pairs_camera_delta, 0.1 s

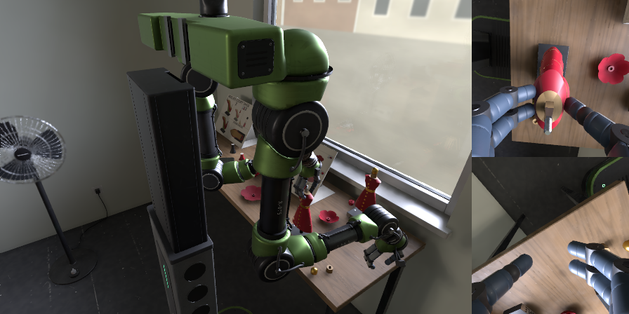R 488 356 971, 1 78 63, -100 5 -4, 39, tips 0 -29 145, 12 27 147, -12 28 147. L 286 145 1161, -1 88 48, 86 -24 46, 29, tips 0 23 144, 12 -24 146, -12 -24 146. Base. Camera 1737, -2 -87 -49

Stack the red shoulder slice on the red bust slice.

R: position x=-33 y=+5 z=+27 rotation rx=-2.6 ry=+3.9 rz=+4.4 thumb thumb_x=+0 thumb_y=+0 thumb_z=+0 index index_x=+0 index_y=+0 index_z=+0 middle middle_x=+0 middle_y=+0 middle_z=+0 | L: position x=+0 y=+1 z=+1 rotation rx=+0.0 ry=-0.1 rz=+0.1 grip=-1 thumb thumb_x=+0 thumb_y=+1 thumb_z=+0 index index_x=+0 index_y=-1 index_z=+0 middle middle_x=+0 middle_y=-1 middle_z=+0 | base forward=+0 left=+0 turn_left=+0.0
